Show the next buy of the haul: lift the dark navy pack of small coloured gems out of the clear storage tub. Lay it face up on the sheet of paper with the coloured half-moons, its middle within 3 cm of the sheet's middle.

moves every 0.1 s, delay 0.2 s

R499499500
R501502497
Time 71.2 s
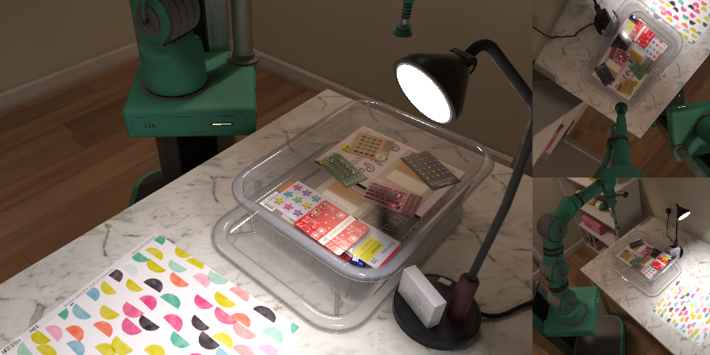C540 R558586448500600500400500497040e475509498

R504506493
R509514485
R515522477
R519531473
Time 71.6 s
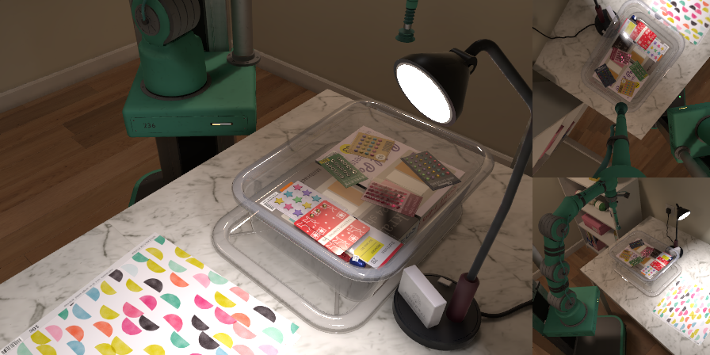C540 R560589445500600500400500497040e478510495

R520536472
R518540473
R516543475
R513543480
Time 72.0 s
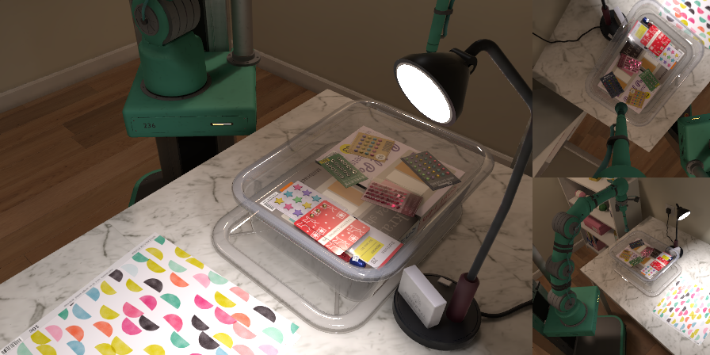C540 R569605432499600501400499497040e490519485

R511542484
R507534490
R504523494
R501510497
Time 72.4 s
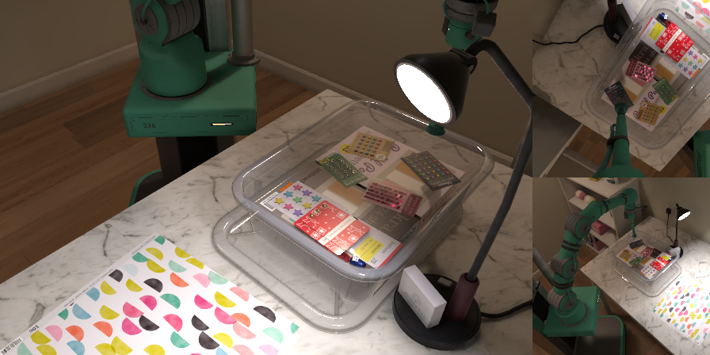C540 R574624425499600501400499497040e497527479

hold
R499499500
hold
R499499501
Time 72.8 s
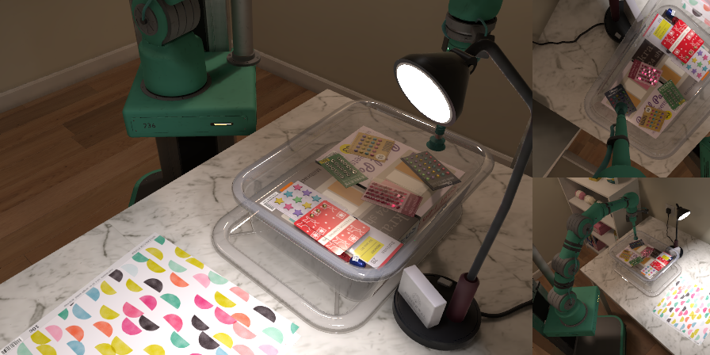C540 R574627424500600500400500497040e498528478

hold
hold
R498498501
R498497501
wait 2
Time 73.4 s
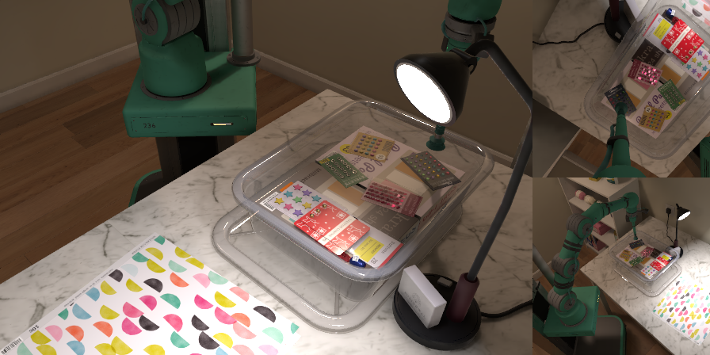C540 R574627424500600500400500497040e498527478

R499500500
R500505500
R500512500
R500521500
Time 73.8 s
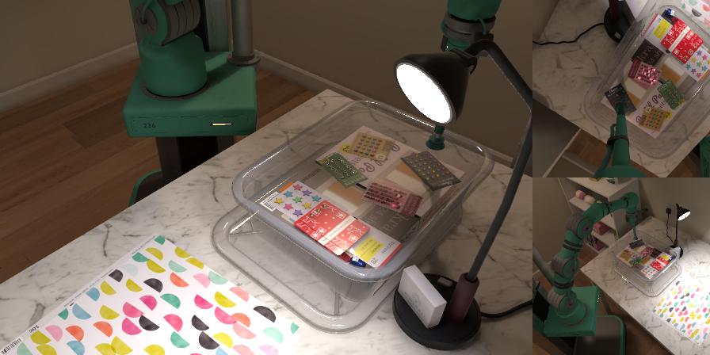C540 R574628424500600500400500497040e498528478

R500525500
R500521500
R500514500500500499460
R500509500
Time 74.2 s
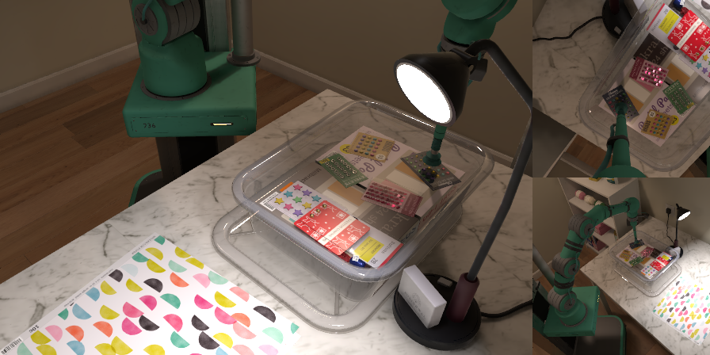C540 R575638424499600500400500497040e500531477

R499507500
R499504500
hold
hold
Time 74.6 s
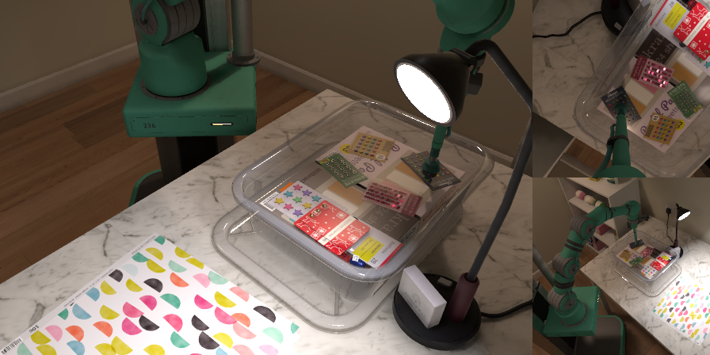C540 R575641424501600500400501497000e500531476

hold
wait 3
R500501499
hold
hold
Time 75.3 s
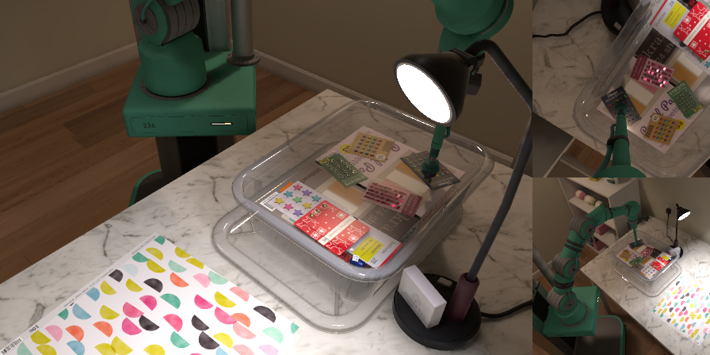C540 R575641424500600500400500497000e501532476

R500496499
R500489499
R500477499
R500468499
R500464499
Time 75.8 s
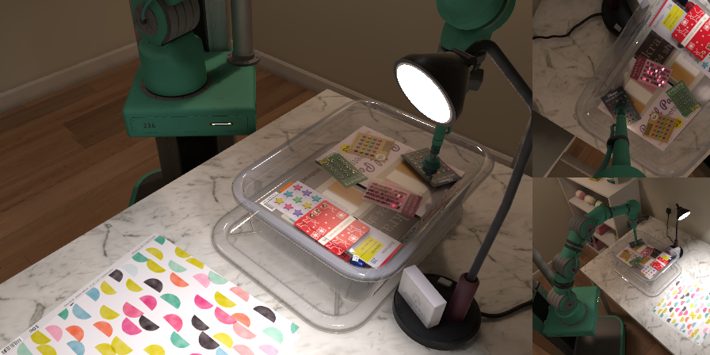C540 R575636424500600500400500497000e500530477

R499466499500500501500
R500475500
R500484500
R500493500
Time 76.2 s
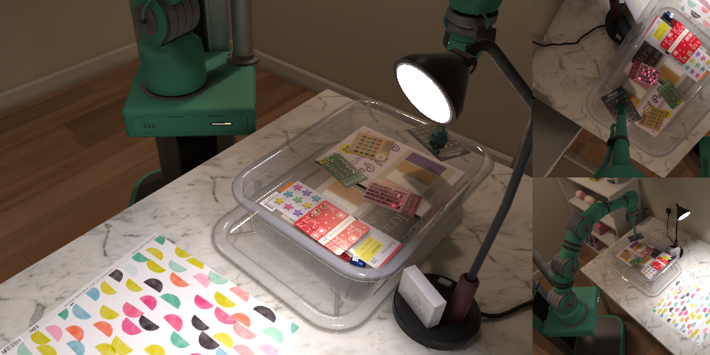C540 R575622424500600500400500497000e497527478

hold
hold
R492500497
R483500494
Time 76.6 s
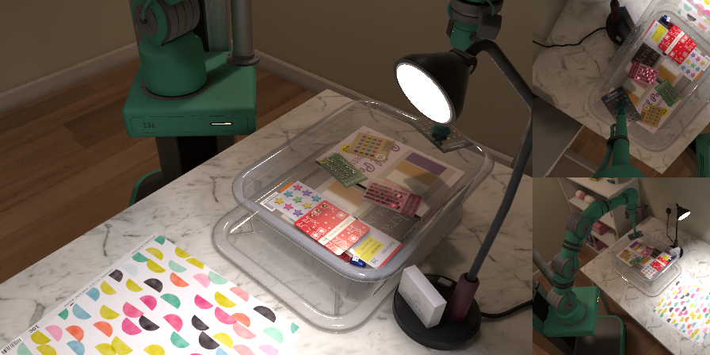C540 R575620424500600500400500497000e497527478

R471499489
R461499484
R453499481
R450499479
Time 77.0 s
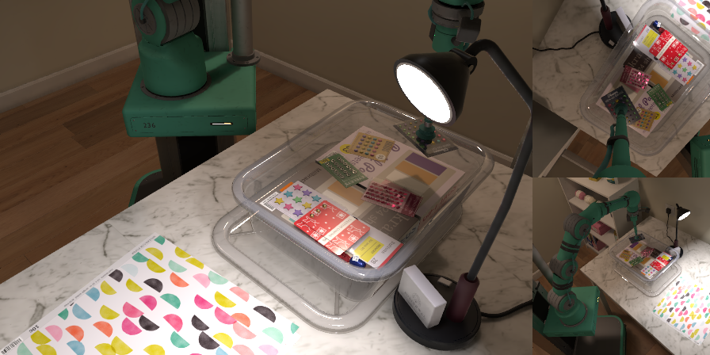C540 R563621420500600500400500497000e490522479

R450500478
R451500477
R452500476
R452500475
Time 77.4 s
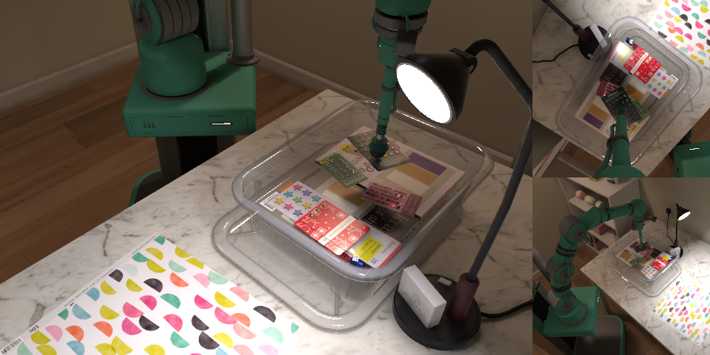C540 R541620410501600500400501497000e478517478

R452500473
R453499472
R454499472
R455500471
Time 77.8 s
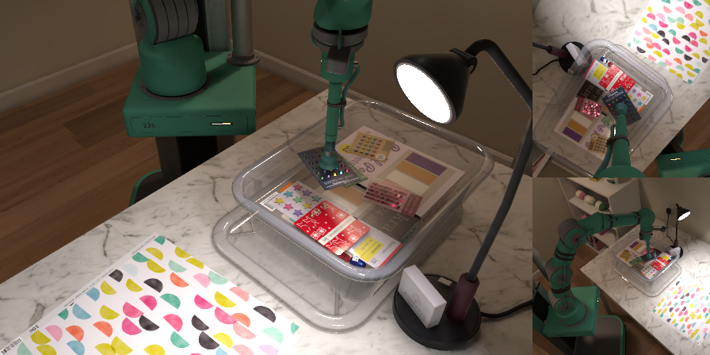C540 R522621400501600500400501497000e471515477

R455500470
R456501469
R457503467
R457507466
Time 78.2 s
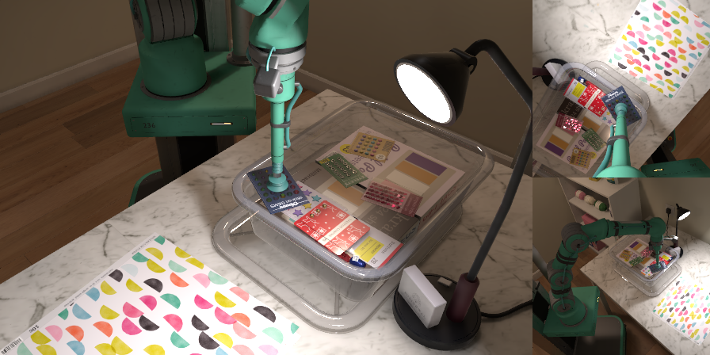C540 R502621388501600500400501497000e465516472

R458510466
R460513467
R462517467
R463521466
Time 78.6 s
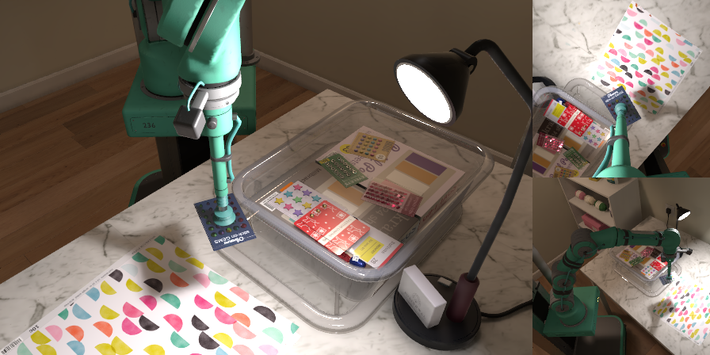C540 R483624373500600501400500497000e459520463

R466526467
R468530469
R472535472
R477539476
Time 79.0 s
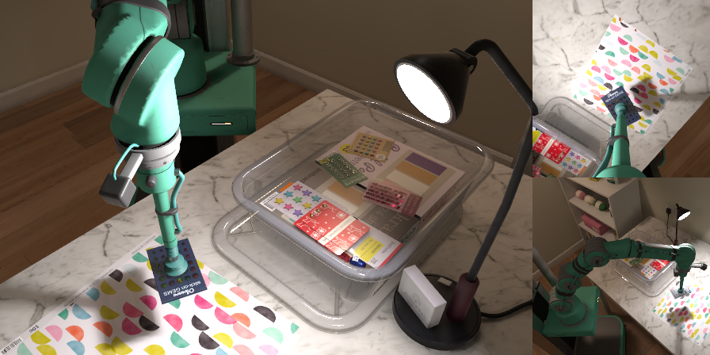C540 R467635359500600501400500497000e454529451

R486538484
R492534491
R497525496
R499517499
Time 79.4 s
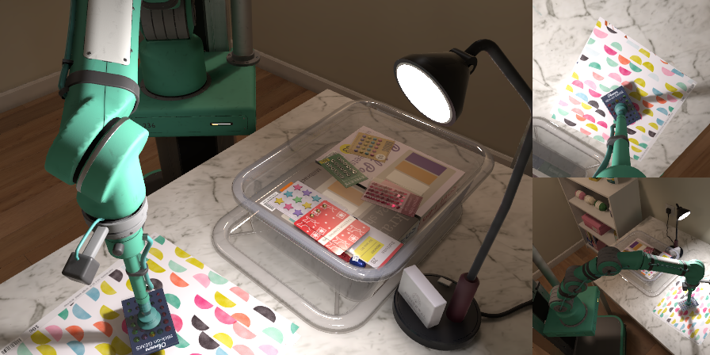C540 R458651350500600501400500497000e450540440

R500511500
R500508500
hold
R500502501
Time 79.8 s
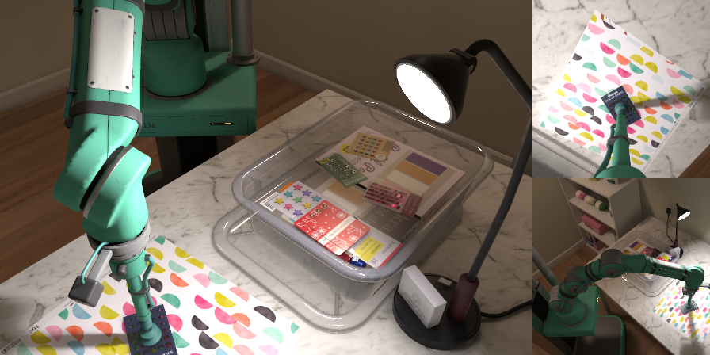C540 R457659349500600500400500497000e450543437

hold
hold
R500502500500500500530
hold
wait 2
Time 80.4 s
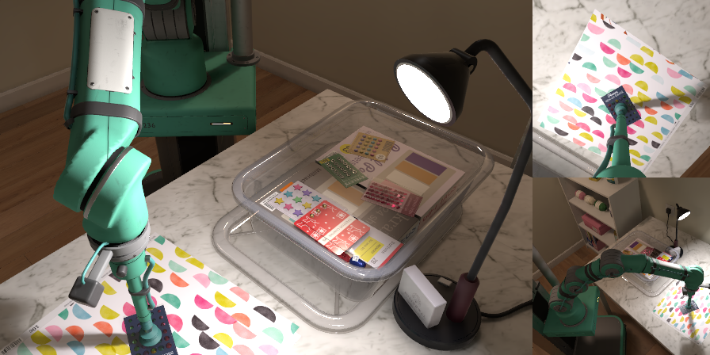C540 R457659349500600500400500497000e450544437

hold
hold
R500497501
R500492501
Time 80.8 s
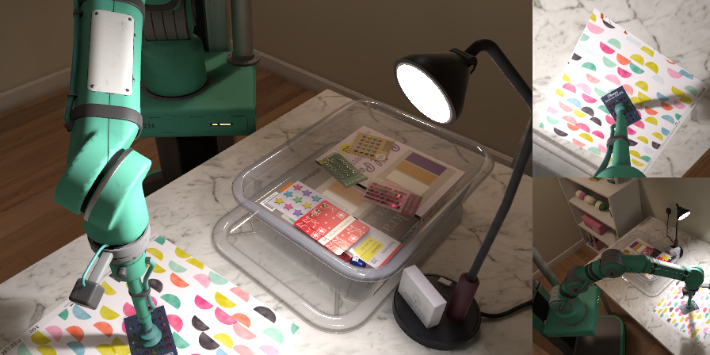C540 R457659349500600500400500497040e450543437

R500481501
R500468501
R500458501
R499454501
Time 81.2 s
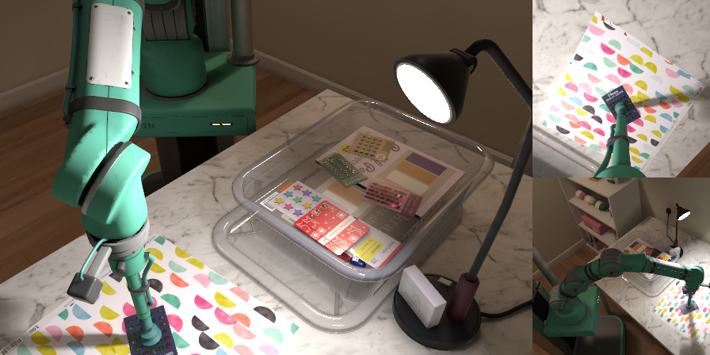C540 R458655349500600500400500497040e450542438

R499461501
R499472500
R500484501
hold
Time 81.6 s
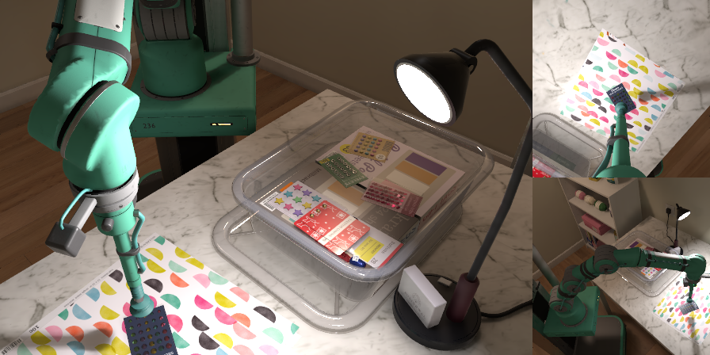C540 R457637349500600499400500497040e450536443

hold
hold
hold
hold
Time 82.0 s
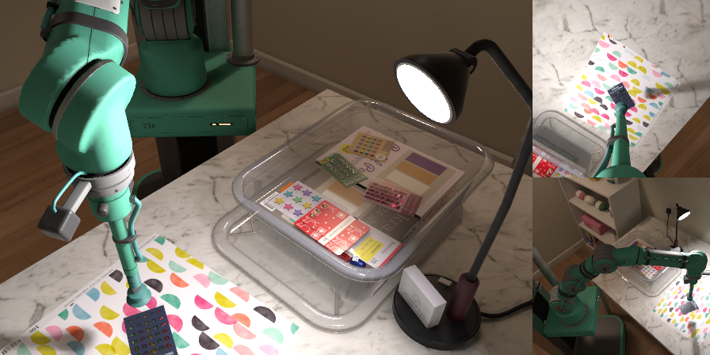C540 R458634349500600500400500497040e450535443

R500498501
R500498502
hold
hold
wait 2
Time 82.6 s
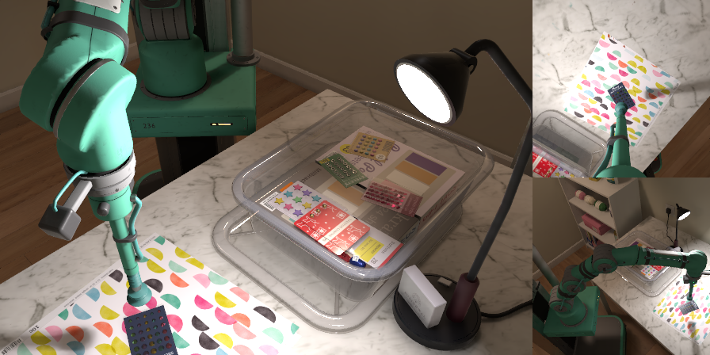C540 R458634350500600500400500497040e450535443

hold
hold
hold
hold
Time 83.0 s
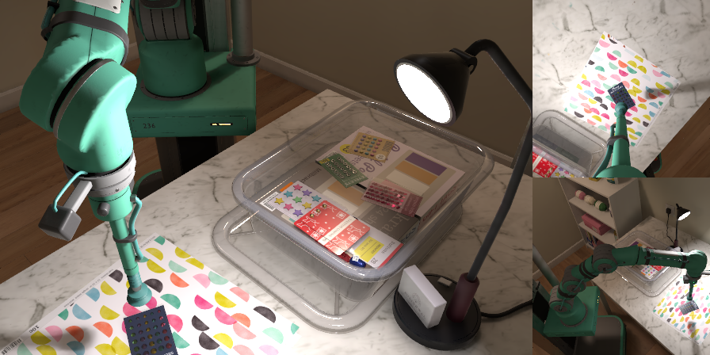C540 R458634350500600500400500497040e450535443

hold
hold
hold
hold
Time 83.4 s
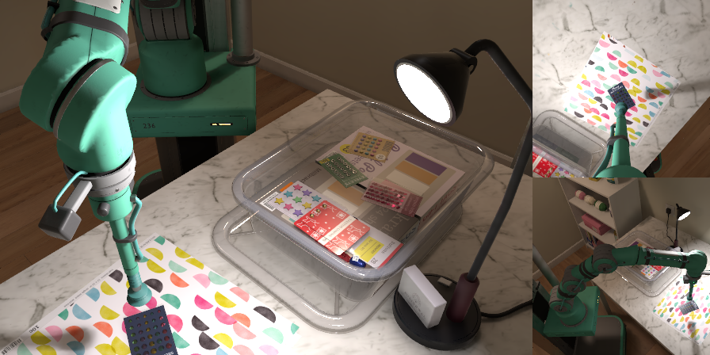C540 R458634350500600500400500497040e450535443

done
